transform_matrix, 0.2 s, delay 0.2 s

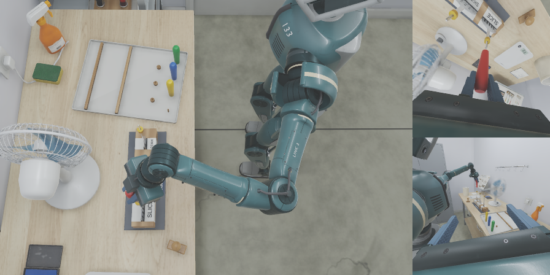R 275 -286 1283, 27 96 -7, 93 -25 27, 110. L 464 583 1240, 43 28 -86, -57 82 -2, 25. Base. Camera 267 732 2235, 3 -32 -95, -99 -17 3
right matrix: -0.237 0.932 0.275 0.275 0.138 -0.248 0.959 -0.286 0.962 0.266 -0.070 1.283; gripper: 0.110
left matrix: -0.698 -0.571 0.432 0.464 -0.501 0.821 0.276 0.583 -0.512 -0.024 -0.859 1.240; gripper: 0.025
base: 0.000 0.000 0.000

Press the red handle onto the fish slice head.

left matrix: -0.698 -0.571 0.431 0.464 -0.501 0.820 0.276 0.583 -0.512 -0.023 -0.859 1.222; gripper: 0.000
